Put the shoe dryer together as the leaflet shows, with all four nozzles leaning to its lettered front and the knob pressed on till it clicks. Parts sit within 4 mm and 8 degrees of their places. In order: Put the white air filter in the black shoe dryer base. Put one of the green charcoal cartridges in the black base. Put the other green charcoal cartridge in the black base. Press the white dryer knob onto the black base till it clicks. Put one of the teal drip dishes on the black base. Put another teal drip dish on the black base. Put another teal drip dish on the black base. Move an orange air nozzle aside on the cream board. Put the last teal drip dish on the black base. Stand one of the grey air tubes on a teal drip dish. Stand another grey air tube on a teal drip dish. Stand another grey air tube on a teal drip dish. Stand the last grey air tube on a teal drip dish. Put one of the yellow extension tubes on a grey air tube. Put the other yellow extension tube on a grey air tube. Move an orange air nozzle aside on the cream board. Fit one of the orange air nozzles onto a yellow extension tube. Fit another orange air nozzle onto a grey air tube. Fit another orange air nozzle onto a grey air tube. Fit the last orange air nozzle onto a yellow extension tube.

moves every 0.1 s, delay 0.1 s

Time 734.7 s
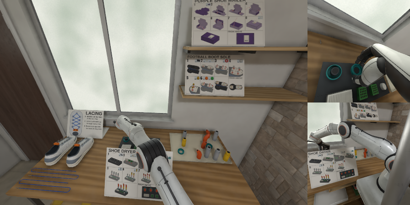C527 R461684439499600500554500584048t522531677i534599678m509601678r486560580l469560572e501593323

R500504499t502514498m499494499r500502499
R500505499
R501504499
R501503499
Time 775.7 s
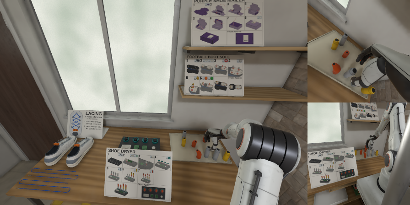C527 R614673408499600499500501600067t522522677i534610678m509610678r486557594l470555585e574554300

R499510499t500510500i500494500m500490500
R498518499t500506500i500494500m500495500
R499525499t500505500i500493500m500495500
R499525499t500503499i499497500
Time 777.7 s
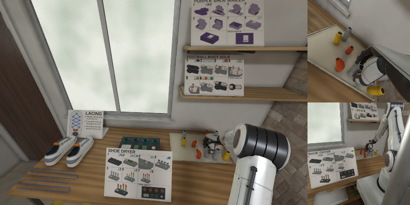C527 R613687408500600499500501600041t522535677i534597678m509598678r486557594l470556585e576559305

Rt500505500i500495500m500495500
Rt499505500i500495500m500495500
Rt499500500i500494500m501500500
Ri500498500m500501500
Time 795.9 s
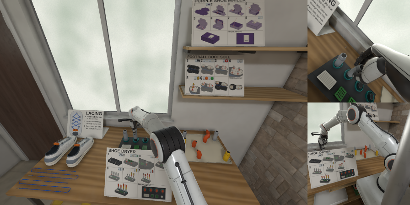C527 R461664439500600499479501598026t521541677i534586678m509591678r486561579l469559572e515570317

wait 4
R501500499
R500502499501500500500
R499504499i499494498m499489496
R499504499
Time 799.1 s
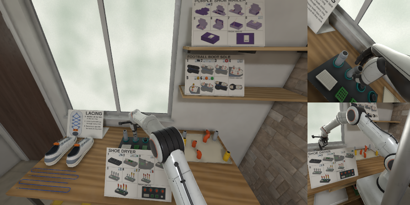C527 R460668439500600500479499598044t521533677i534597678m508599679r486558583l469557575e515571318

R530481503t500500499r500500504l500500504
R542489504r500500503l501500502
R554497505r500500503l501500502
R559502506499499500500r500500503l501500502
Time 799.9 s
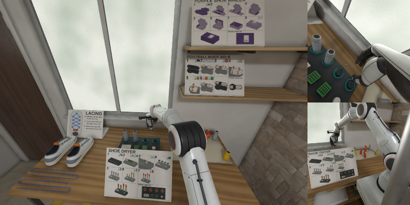C527 R498662444500600500478500598045t521533676i534599678m509599678r486557593l469556584e531563317

R561505506500499500500
R561505506
R561505507
R562505507500499500500
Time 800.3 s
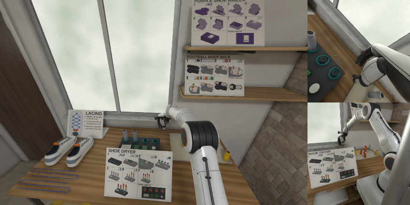C527 R527664448499600500476500597045t521533676i534599678m509599678r486557593l469555584e545565320

R562506506
R561505507
R560505507500500499500
R557505506500499499500
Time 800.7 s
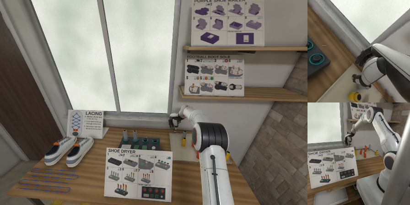C527 R551667451499600499475500597045t521533676i534599678m509599678r486557593l469555584e553569323

R551506505
R542507504500500500500
R527508503
R515508501
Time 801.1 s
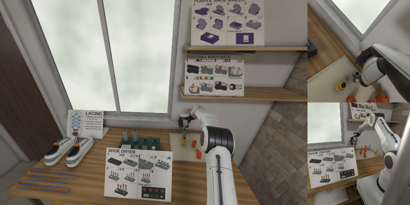C527 R574670454499600499474501596045t521533676i534599678m509599678r486557593l469555584e564579327

R506505500
hold
R499499499
hold
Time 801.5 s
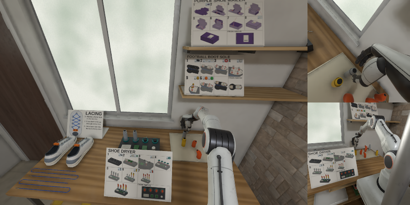C527 R577672454499600499474501596045t521533676i534599678m509599678r486557593l469555584e565580327

hold
hold
R499499499
R498499499
hold
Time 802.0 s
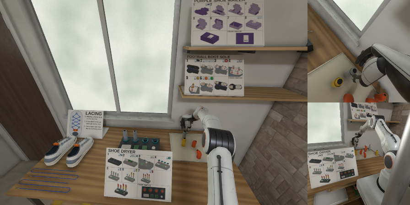C527 R576673454500600499474501597045t521533676i534599678m509599678r486557593l469555584e565580327

hold
hold
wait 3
R501508498
R501518498
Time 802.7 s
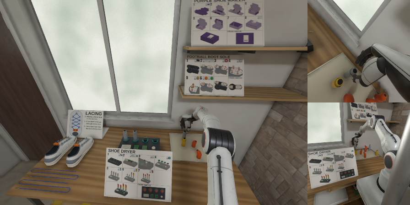C527 R576673454500600499474501597045t521533676i534599678m509599678r486557593l469555584e565580327

R501526499
R500526500
R500522499
R500515499
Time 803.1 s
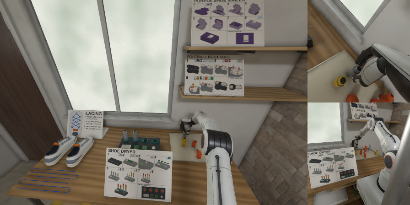C527 R576685454500600499474501596045t521533676i534599678m509599678r486557593l469555584e566585330

R500507499
hold
hold
hold
Rt500504500i500495500m500496500
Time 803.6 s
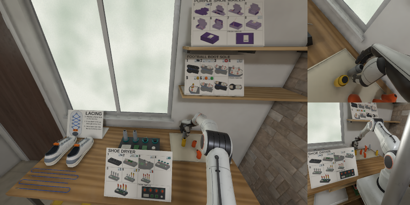C527 R576687454500600499474501597045t521533676i534599678m509599678r486557593l469555584e566586330

hold
Rt500504500i500494500m500496500
Rt500503500i500494500m500496500
Rt500503500i500494500m500496500
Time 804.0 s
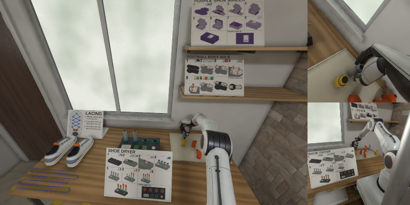C527 R576687454500600499474501597036t521537676i534593678m509595678r486557593l469555584e566586330

Rt500503500i500494500m500496500
Rt500503500i499494499m500496500
Rt500500501i499498499m499500500
R500499499t501506499i499497499m500499499r500500499l501500499
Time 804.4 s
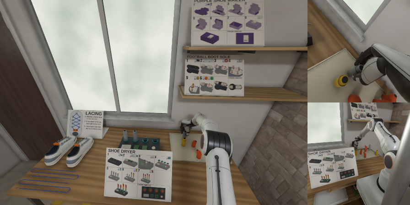C527 R576687454500600499474501597030t521537677i534587678m509591678r486557593l469555584e566586330

Rt501513497i499495499m500497499r500500496l501501496
Rt501516496i499493498m500494498
Rr500500496l501501496
R499492499t501515496i499490497m500492497r500500496l501501497
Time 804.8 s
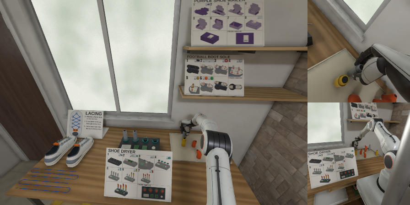C527 R576687454500600499474501597028t521540676i534588678m509591678r486557590l470556581e566586330

R498481499i499491498r500500496l501501497
R492472497r500501496l500501497
R480469495r500501496l500501497
R466471493500501500500
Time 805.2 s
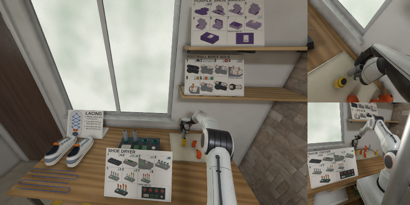C527 R574679453499600499474500597027t521540676i534587678m509591678r486557585l470558576e564582328

R454471492r499501497l500501497
R447474490
R443475489t502515496r499502498
R442479488499501500500
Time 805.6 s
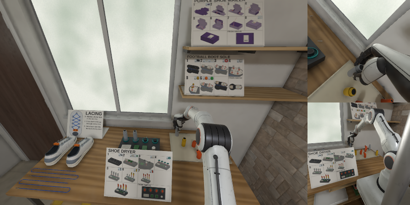C527 R550666449500600500475500597027t521540676i534587678m509591678r486559581l469559573e553568321

R442482489
R441485489499501500500r500502498l500501499
R442488489500501500500
R441491488
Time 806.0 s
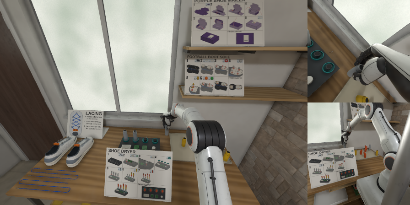C527 R525660445500600499477500597027t521540676i534587679m509591678r486561579l469560572e542561316

R439495488499500500500
R440500489499501500500
R440504489
R446505488
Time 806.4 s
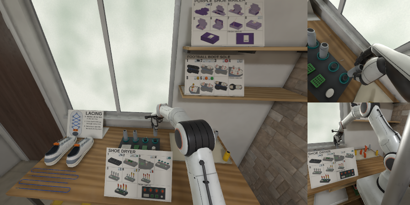C527 R499660440500600499479501598027t521540676i534587679m509591678r486561579l469560572e532560314

R454505490500500501500
R466507493
R479509496
R491507497
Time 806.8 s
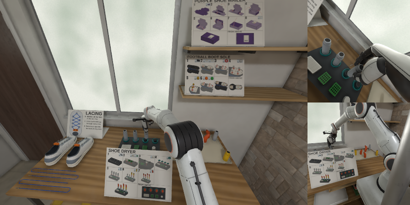C527 R484663437500600498479502598027t521540676i534587679m509591678r486561579l469560572e526562314

hold
R501499499
hold
R501499499
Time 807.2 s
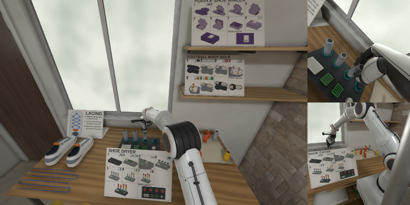C527 R483664437500600499479501598027t521540676i534587679m509591678r486561579l469560572e525563314

hold
hold
R502498499t503515497
hold
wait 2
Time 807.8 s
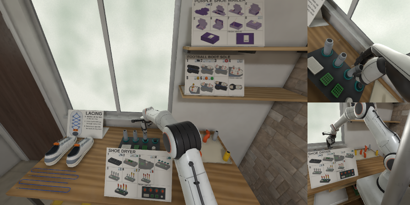C527 R483664437500600499479501598027t522540677i534587679m509590677r486561579l469560572e525563314

hold
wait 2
R502500499500501500500
R502502500
R501504500500500501500
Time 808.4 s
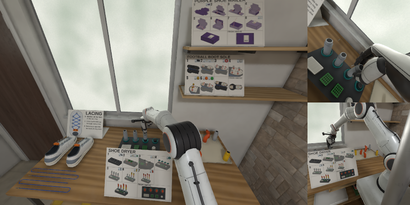C527 R483665437500600498479501598027t522540677i534587679m509590677r486561579l469560572e525563314

R501504500
R501504499
R501504499
R501504499
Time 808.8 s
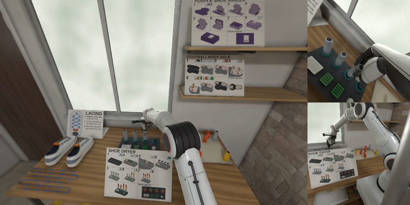C527 R483667437499600498479501598027t522540677i534587679m509590677r486561579l469560572e525564315

R501504499
R501504499
R501504499
R501504499
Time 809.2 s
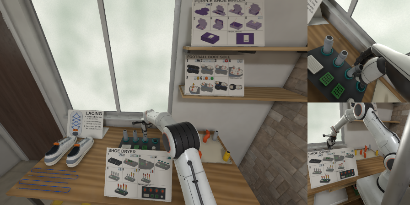C527 R483670437499600498479501598027t522540677i534587679m509590677r486561579l469560572e525564316

R501504499
R501504499
R501504499
R501503499
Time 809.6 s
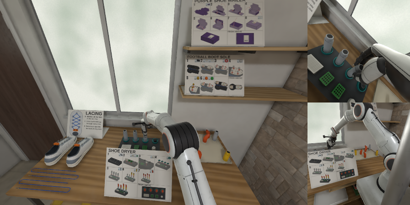C527 R483672438499600498479501598027t522540677i534587679m509590677r486561579l469560572e525565317

Rt501515496m499493498
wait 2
Rt500508498i499496499m500497499
Rt501500500i500500501m501500500
Rt500499500i500501500m500501500
R501498499t500499500i500501500m500502500
R501488498t500498500i500502499m500502500
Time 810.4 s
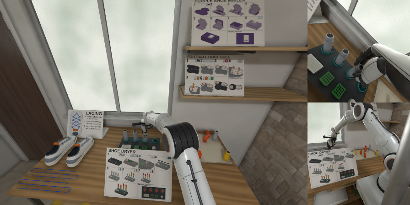C527 R483672438499600498479501598030t522538677i535589679m509591678r486561579l469560572e525565317

R503476498t500498500i500503500m500503500
R508467497t500493500i500512500m500507500r500498505l501498504
R516467496t499495500i499510500l500499505
R526469494t499498500i499506499r500498510l500498504
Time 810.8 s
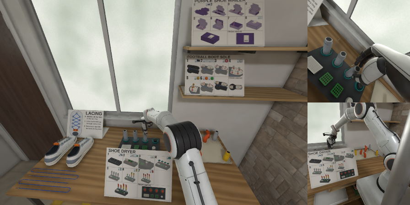C527 R485663437499600499479501598042t522533677i535597679m509597678r486559582l469559574e527560313

R532471493r500498507l501497505
R531476493r500500505l501497505
R523484495r500500503l501500503
R515495496r500500503l501500502
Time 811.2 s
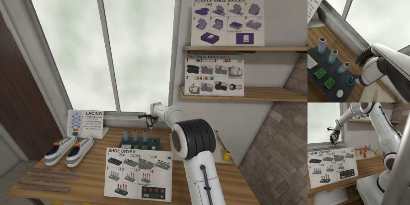C527 R497652435498600499479500598045t521533677i534600678m509600678r486558590l469555581e533555308

R509502498l501500503
R504503499r500499502
Rl500500502
hold
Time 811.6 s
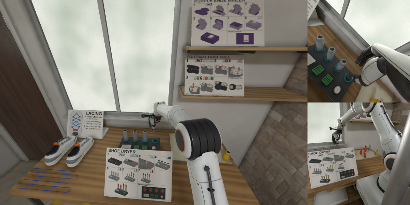C527 R500652434499600498479501598045t521533677i534600678m509600678r486557594l470556584e534554308

hold
B500496500
B501486500
B501471500
B502457500
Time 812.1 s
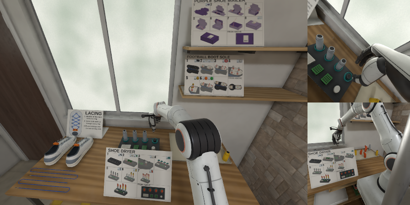C527 R501652434499600498479501598045t521533677i534600678m509600678r486557594l470556584e537554307

R503498498 B502447499
B502443499
B502443500
B502449500
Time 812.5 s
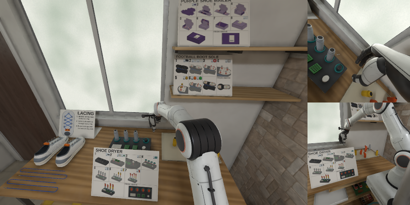C527 R501652434499600498479501598045t521533677i534600678m509600678r486557594l470556584e534554307

B502456499
B501469499
B501485500
hold
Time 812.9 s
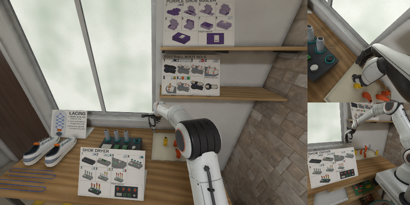C527 R500652434498600498479501598045t521533677i534600678m509600678r486557594l470556584e533554307

hold
hold
hold
hold
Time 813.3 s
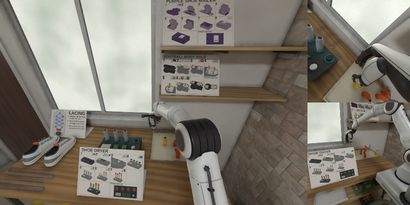C527 R500652434499600498479501598045t521533677i534600678m509600678r486557594l470556584e534554307

hold
R505492499
R511487499
R523490498500501500500
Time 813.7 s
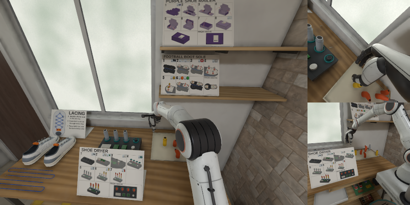C527 R501651434499600498479501598045t521533677i534600678m509600678r486557594l470556584e534554307

R535498498500502500500
R548505498500503500500
R556509498500504500500
R560511499500505500500
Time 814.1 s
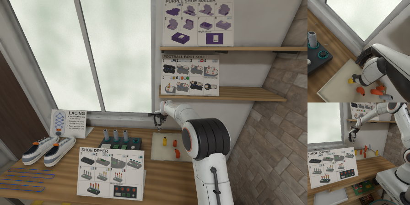C527 R515650434499600499482501598045t521533677i534600678m509600678r486557594l470556584e539552305

R561511501500506500500
R561511502500506499500
R561511504500506499500
R561511507501507499500
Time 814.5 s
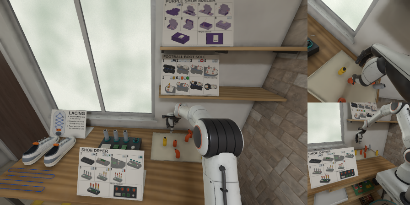C527 R540655435499600499490501599045t521533677i534600678m509600678r486557594l470556584e547553306

R561511509501507499500
R560511512501506499500
R558511515500506499500
R556511518500506499500
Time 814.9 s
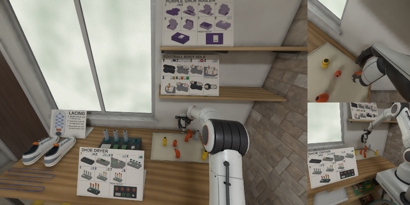C527 R570661440499600499500501600045t521533677i534600678m509600678r486557594l470556584e558560314

R556511521501506499500
R554511522502506499500
R553511523502506498500
R546510520501504498500
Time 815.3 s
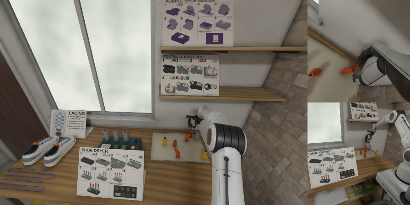C527 R591666448499600499508501600045t521533677i534600678m509600678r486557594l470556584e566570321

R538510516501503499500
R525511511
R514510507
R504505503
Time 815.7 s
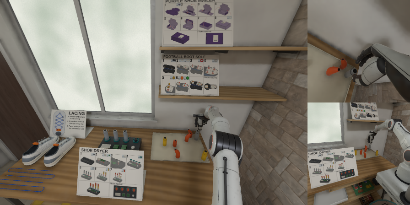C527 R608671456499600499512501599045t521533677i534600678m509600678r486557594l470556584e574587328

hold
hold
hold
hold
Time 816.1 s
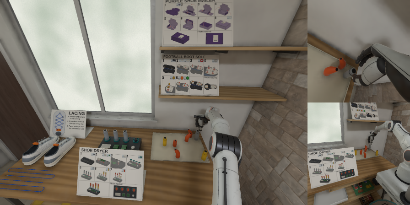C527 R609672457500600500513500599045t521533677i534600678m509600678r486557594l470556584e574587328

hold
R499499500
R498499500
hold
hold
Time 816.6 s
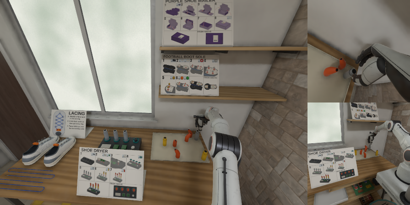C527 R608672457500600500513500599045t521533677i534600678m509600678r486557594l470556584e574587328

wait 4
R498508497
R497517496
R498524497
R500525499500500500500
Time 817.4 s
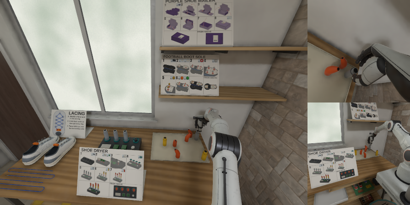C527 R608676456500600500513500599045t521533677i534600678m509600678r486557594l470556584e574587328

R500523498
R500515499
R499506499
R499502499
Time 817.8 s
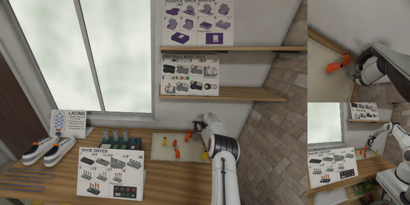C527 R608686456500600499513501599045t521533677i534600678m509600678r486557594l470556584e574591330

hold
hold
Rt500506500i500496500m500495500
hold
Rt500505500i500496500m500495500
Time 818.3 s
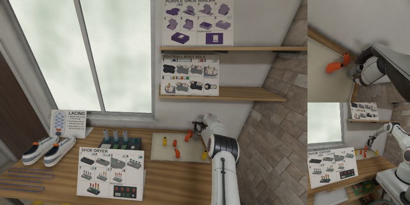C527 R608686456500600500513500599040t521536677i534598678m509597678r486557594l470556584e574591330

Rt500505500i500496500m500495500
Rt500504500i500496500m500495500
Rt500500499i500495500m500499500
Rt500499499i500495500
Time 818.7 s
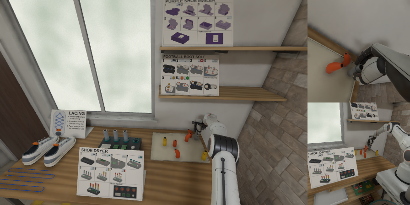C527 R608686456500600500513500599031t522540677i534592678m509593679r486557594l470556584e574591330

Ri500495500
Ri500495500
Rt500505500i500499500m500497499r500500499
Rt501510498i499498499m500495498r500500496l501500496
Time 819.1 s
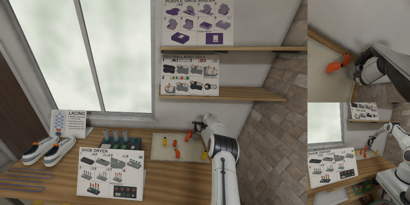C527 R608686456500600500513500599031t521538676i534588678m509593678r486557594l470556584e574591330

Rt501507499i499499499m500496499
R500492499t501507499i499497499r500500496l501501496
R500479499t501508498m500495498r500500496l501501496
R497466495t501510498i499495499r500500496
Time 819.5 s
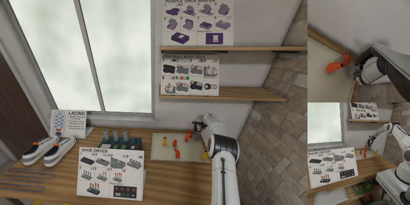C527 R608686456500600499513501599029t522540676i533589678m509592678r486557590l470556580e574591330

R492462487r500501496l500501497
R484462477r500501496l500501497
R477467467t500511497i500495498m499494498r499501496l500501497
R471470462499499500500t500513497i499494498m499493498r499501496l500501497
